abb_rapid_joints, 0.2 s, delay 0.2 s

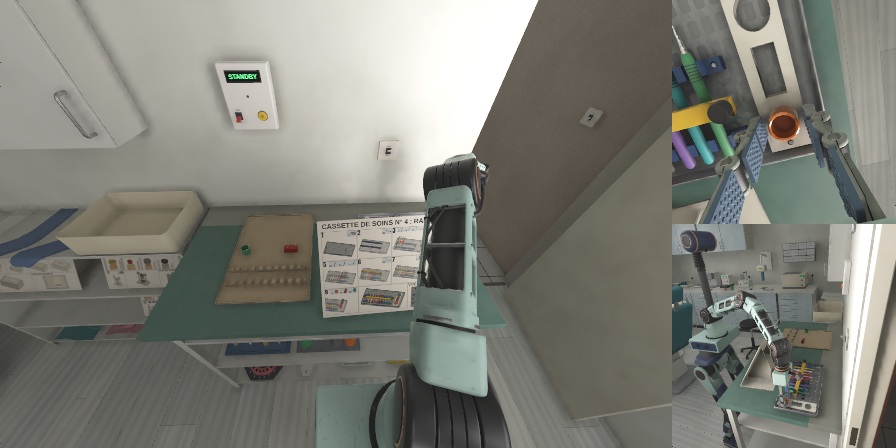R joints 15 65 -32 57 32 65 -44, 604 -321 38, 0 0 -100, 0 -100 0, 42. Torso joints 420. Base. Camera 2 132 681, 72 -3 -69, -4 -100 0
MoveAbsJ [15.1,65.4,-31.7,56.8,32.2,65.2,-44.0], vmax, fine, tool0;
g_MoveTo 41.7;
Set_torso [420.2];
Set_base [0.0,0.0,0.0];

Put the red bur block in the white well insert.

MoveAbsJ [14.7,60.9,-32.4,56.2,30.2,70.0,-42.9], vmax, fine, tool0;
Set_base [0.0,0.1,0.0];
